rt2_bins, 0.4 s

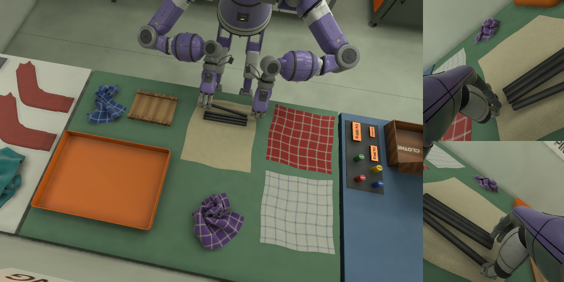R 428 -81 44, 23 0 -97, 97 -1 23, 51, tips 15 14 124, 21 79 126, 4 80 125, -13 80 121. L 449 126 43, 0 0 -100, -100 0 0, 0, tips 14 -43 123, 22 -52 125, 4 -50 125, -12 -51 122. Base. Camera 992 16 971, -37 -5 -93, -18 98 2

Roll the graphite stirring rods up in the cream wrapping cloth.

0 132 131 117 129 124 128 121 128 128 128 128 128 128 128 128 128 128 128 128 128 128 128 128 128 128 254 128 128 128 128 128 128 128 128 128 128 128 128 128 128 128
